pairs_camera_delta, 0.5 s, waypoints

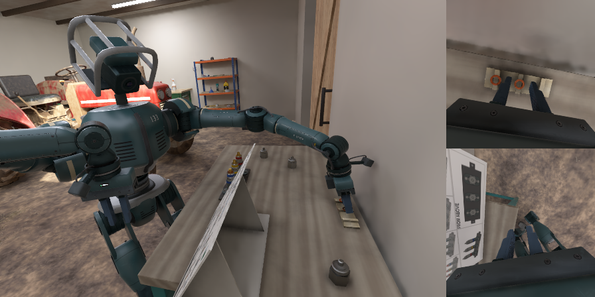R -251 170 528, 9 93 35, -98 15 -13, 25. L 408 186 711, 34 90 26, -28 36 -89, 38. Base. Camera 495, -9 -93 -35

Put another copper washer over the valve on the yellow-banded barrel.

R: position x=+0 y=+0 z=+0 | L: position x=+2 y=+6 z=+4 rotation rx=+0.1 ry=+0.0 rz=+0.1 grip=-21 | base forward=+0 left=+0 turn_left=+0.0
